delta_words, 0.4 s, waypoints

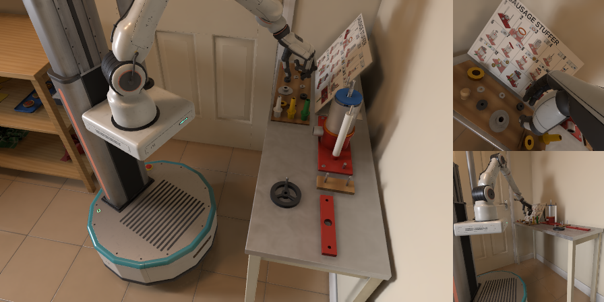R 286 735 1167, 1 100 -2, 99 -1 -11, 36, tips 21 38 176, 34 95 178, 9 95 177, -14 57 94, -30 55 85. Base. Camera 1594, -1 71 70, 100 1 0

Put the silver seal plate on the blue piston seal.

R left 25 down 62 away 37 tipaway 1 cw 3 close 1t500500500m500500500r500500499l500500500
